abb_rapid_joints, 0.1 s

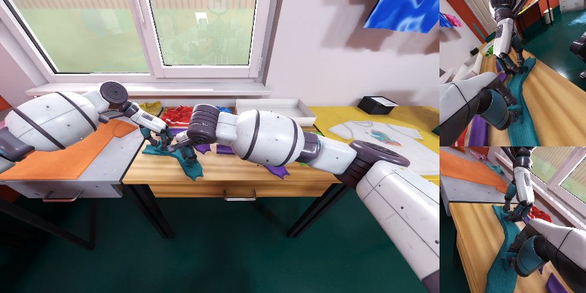R joints 106 26 -76 115 46 -78 52, 675 125 786, 0 1 -100, 83 55 0, 4, tips 21 47 151, 30 71 156, 6 73 153. L joints 104 55 -65 90 109 -76 -60, 756 266 786, 0 0 -100, -1 100 0, 4, tips 21 -47 152, 30 -70 155, 5 -73 154. Torso joints 268. Base. Head 0 42. Camera 265 0 1223, 74 0 -67, 0 -100 0
T_ROB_R: MoveAbsJ [105.6,25.8,-75.5,115.1,46.0,-78.2,51.8], vmax, fine, tool0;
T_ROB_R: g_MoveTo 4.2;
T_ROB_R: Set_thumb [20.9,47.3,151.4];
T_ROB_R: Set_index [29.7,70.7,155.7];
T_ROB_R: Set_middle [5.6,73.1,153.5];
T_ROB_L: MoveAbsJ [103.5,55.0,-64.8,90.4,108.5,-76.2,-60.1], vmax, fine, tool0;
T_ROB_L: g_MoveTo 4.1;
T_ROB_L: Set_thumb [21.1,-46.9,151.8];
T_ROB_L: Set_index [30.5,-70.0,155.5];
T_ROB_L: Set_middle [5.4,-72.8,153.9];
Set_torso [268.2];
Set_base [0.0,0.0,0.0];
Set_head [0.1,41.9];

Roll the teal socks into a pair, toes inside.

T_ROB_R: MoveAbsJ [105.5,26.0,-75.5,115.6,45.9,-78.4,52.0], vmax, fine, tool0;
T_ROB_R: g_MoveTo 63.2;
T_ROB_R: Set_thumb [21.9,13.3,153.4];
T_ROB_R: Set_index [29.7,103.7,154.7];
T_ROB_R: Set_middle [6.0,95.6,154.1];
T_ROB_L: MoveAbsJ [103.5,55.1,-64.7,90.3,108.6,-76.4,-60.4], vmax, fine, tool0;
T_ROB_L: g_MoveTo 63.0;
T_ROB_L: Set_thumb [21.1,-13.0,152.8];
T_ROB_L: Set_index [29.5,-102.0,153.5];
T_ROB_L: Set_middle [5.6,-96.1,154.8];
Set_base [0.1,0.1,0.0];
